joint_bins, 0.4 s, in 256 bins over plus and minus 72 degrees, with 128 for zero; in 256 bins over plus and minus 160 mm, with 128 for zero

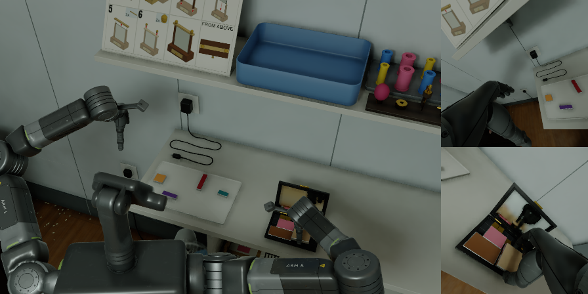R joints 52 118 -58 130 66 -47 56, 335 -492 34, -9 -4 -100, 92 -38 -7, 35, tips 15 11 124, 15 78 125, 6 45 63, -10 43 56, -22 42 50. L joints 128 23 -74 93 82 -103 68, 502 48 323, 0 0 -100, -100 0 0, 96, tips 15 12 123, 21 -106 124, 4 -106 125, -13 -107 122, -28 -104 102. Torso joints 173. Camera -554 -212 1255, 73 -2 -69, -3 -100 -1

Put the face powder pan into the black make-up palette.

127 127 126 128 124 129 131 53 128 128 128 128 128 128 128 128 128 128 128 128 128 128 128 128 128 128 128 128 128 128 255 128 128 128 128 128 128 128 128 128 128 128 128 128 128 128 128
